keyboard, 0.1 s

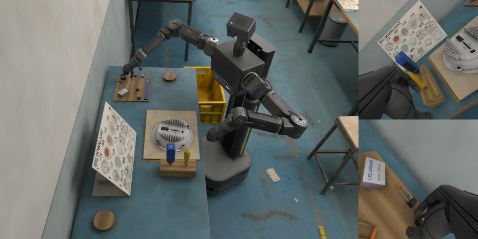R -284 1365 1636, 0 100 6, -99 1 -13, 13, tips 12 21 104, 13 57 106, 5 37 62, -8 34 55, -18 33 50. L 234 1189 966, 0 100 0, 99 0 11, 25, tips 13 -13 105, 13 -65 105, 5 -36 63, -8 -34 55, -18 -33 50. Base. Camera 1410, 4 74 68, 100 -5 0

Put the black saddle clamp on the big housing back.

R> a11 w13 e1
